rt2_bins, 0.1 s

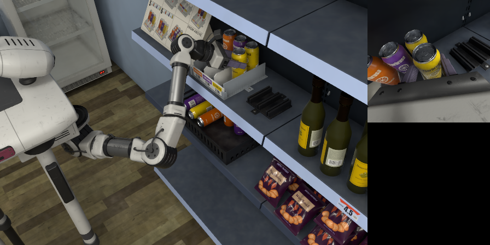R 830 -205 457, 82 -33 -48, -37 -93 0, 52. Base. Camera 90 -1113 1259, 35 65 -68, 83 -55 -11

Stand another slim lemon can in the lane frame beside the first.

0 128 128 128 128 128 128 93 128 128 128
